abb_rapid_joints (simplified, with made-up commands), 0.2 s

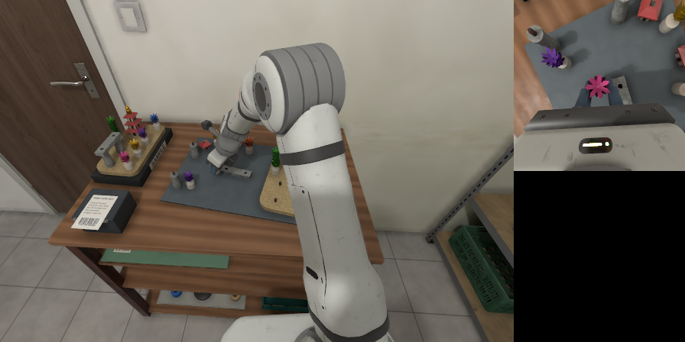R joints -20 33 103 32 28 -64, 613 256 59, 23 35 -91, 84 -54 0, 27. Torso joints 437. Camera 5 146 651, 71 -3 -71, -5 -100 0
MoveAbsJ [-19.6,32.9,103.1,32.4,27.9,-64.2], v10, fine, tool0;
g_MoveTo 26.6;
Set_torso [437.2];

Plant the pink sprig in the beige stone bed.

MoveAbsJ [-15.4,27.8,111.2,36.5,27.2,-72.5], v300, fine, tool0;
g_MoveTo 1.3;
